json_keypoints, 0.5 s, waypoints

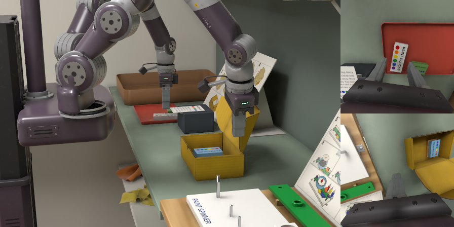R 440 -291 168, 7 26 -96, 3 96 26, 0. L 402 452 66, -1 0 -100, 20 98 -1, 57. Base. Camera -5 -1613 584, 19 95 -26, 98 -21 -2
{"right": {"points": [432.1, -321.9, 283.2, 440.0, -300.3, 165.0, 440.5, -281.0, 170.3]}, "left": {"points": [403.2, 452.7, 186.2, 409.9, 489.7, 66.0, 394.5, 414.7, 66.4]}, "base": [0.0, 0.0, 0.000]}

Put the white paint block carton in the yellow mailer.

{"right": {"points": [432.4, -322.1, 283.1, 440.1, -302.7, 164.2, 440.8, -278.9, 170.7]}, "left": {"points": [405.0, 454.0, 141.0, 412.3, 492.2, 21.2, 396.3, 417.3, 20.8]}, "base": [0.0, -0.1, 0.000]}
